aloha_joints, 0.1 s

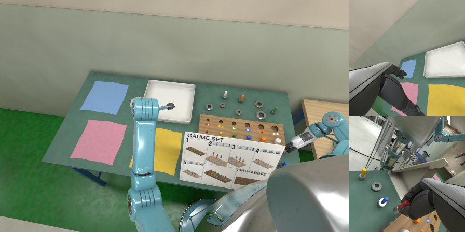R joints -41 32 43 103 85 -93 -101, 126 -455 967, -1 0 -100, 27 96 0, 4, tips 14 37 124, 21 59 126, 4 52 124. L joints 50 1 -29 91 7 -101 29, 559 83 1191, 0 0 -100, -100 0 0, 96, tips 15 12 123, 21 -106 124, 4 -106 125. Torso joints 499. Base. Camera 159 185 1834, 44 -27 -86, -55 -83 -2
[0.879, 0.018, -0.503, 1.582, 0.118, -1.757, 0.512, 1.00, 0.015, 0.012, 0.123, 0.021, -0.106, 0.124, 0.004, -0.106, 0.125, -0.720, 0.556, 0.752, 1.793, 1.479, -1.625, -1.769, 0.04, 0.014, 0.037, 0.124, 0.021, 0.059, 0.126, 0.004, 0.052, 0.124, 0.499, 0.000, 0.000, 0.000]

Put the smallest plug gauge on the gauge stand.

[0.879, 0.018, -0.502, 1.582, 0.119, -1.757, 0.512, 1.00, 0.015, 0.012, 0.123, 0.021, -0.106, 0.124, 0.004, -0.106, 0.125, -0.588, 0.629, 0.714, 1.660, 1.477, -1.593, -1.696, 0.00, 0.017, 0.051, 0.119, 0.020, 0.044, 0.121, 0.004, 0.050, 0.123, 0.499, 0.000, 0.000, 0.000]
